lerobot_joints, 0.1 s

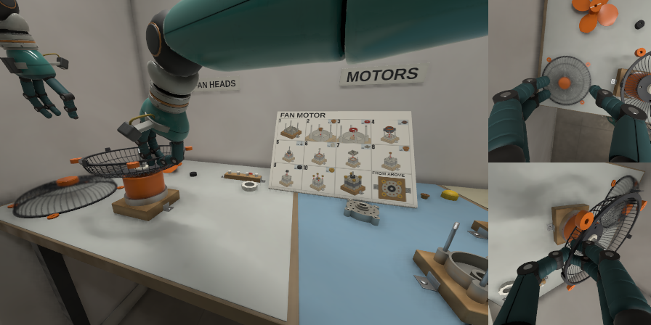R joints 99 -12 -63 51 72 -56 -21, 409 378 159, 16 59 -79, -27 80 54, 0, tips 0 -6 143, 12 10 148, -12 4 143. L joints 62 112 -60 67 -71 74 -100, 371 732 261, 26 15 -95, 28 -96 -7, 60, tips 0 39 145, 12 -38 147, -12 -38 147. Torso joints 479. Base. Head 28 17. Camera 190 45 259, 84 45 -29, 47 -88 0
{"right_j1.pos": 99.1, "right_j2.pos": -11.8, "right_j3.pos": -63.3, "right_j4.pos": 51.0, "right_j5.pos": 71.8, "right_j6.pos": -56.3, "right_j7.pos": -21.3, "right_grip.pos": 0, "right_thumb_x.pos": 0.0, "right_thumb_y.pos": -5.6, "right_thumb_z.pos": 142.9, "right_index_x.pos": 11.5, "right_index_y.pos": 9.5, "right_index_z.pos": 148.2, "right_middle_x.pos": -11.5, "right_middle_y.pos": 3.9, "right_middle_z.pos": 143.2, "left_j1.pos": 61.6, "left_j2.pos": 111.6, "left_j3.pos": -60.4, "left_j4.pos": 66.6, "left_j5.pos": -70.6, "left_j6.pos": 74.0, "left_j7.pos": -99.6, "left_grip.pos": 47, "left_thumb_x.pos": 0.0, "left_thumb_y.pos": 39.3, "left_thumb_z.pos": 145.2, "left_index_x.pos": 11.5, "left_index_y.pos": -37.6, "left_index_z.pos": 146.6, "left_middle_x.pos": -11.5, "left_middle_y.pos": -37.5, "left_middle_z.pos": 146.5, "t1.pos": 478.9, "forward.pos": 0.0, "left.pos": 0.0, "turn_left.pos": 0.0, "pan.pos": 28.2, "tilt.pos": 16.9}

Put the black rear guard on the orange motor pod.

{"right_j1.pos": 98.7, "right_j2.pos": -11.6, "right_j3.pos": -63.5, "right_j4.pos": 51.3, "right_j5.pos": 71.4, "right_j6.pos": -56.0, "right_j7.pos": -21.2, "right_grip.pos": 0, "right_thumb_x.pos": 0.0, "right_thumb_y.pos": 22.7, "right_thumb_z.pos": 124.6, "right_index_x.pos": 11.5, "right_index_y.pos": -10.8, "right_index_z.pos": 138.3, "right_middle_x.pos": -11.5, "right_middle_y.pos": -30.8, "right_middle_z.pos": 112.6, "left_j1.pos": 61.6, "left_j2.pos": 111.6, "left_j3.pos": -60.4, "left_j4.pos": 66.6, "left_j5.pos": -70.5, "left_j6.pos": 74.0, "left_j7.pos": -99.6, "left_grip.pos": 48, "left_thumb_x.pos": 0.0, "left_thumb_y.pos": 39.6, "left_thumb_z.pos": 145.2, "left_index_x.pos": 11.5, "left_index_y.pos": -37.7, "left_index_z.pos": 146.3, "left_middle_x.pos": -11.5, "left_middle_y.pos": -37.6, "left_middle_z.pos": 146.2, "t1.pos": 479.0, "forward.pos": 0.0, "left.pos": -0.2, "turn_left.pos": 0.0, "pan.pos": 28.2, "tilt.pos": 16.9}
